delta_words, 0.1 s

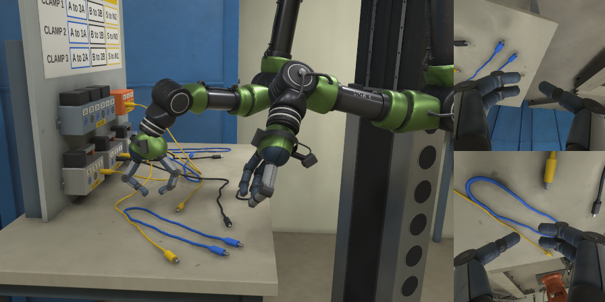R -168 337 897, 13 97 -21, 99 -14 -1, 26, tips 0 -22 129, 12 21 131, -12 21 130. L 44 273 693, -39 92 -4, 9 0 -100, 26, tips 0 22 129, 12 -21 131, -12 -21 130. Base. Camera 405, 0 25 97, 100 -1 0

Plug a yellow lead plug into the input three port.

R right 25 down 6 near 77 tipnear 1 ccw 17 tipleft 3 close 1t500500500i500500500m500500500 L right 0t500500500i500500500m500500500
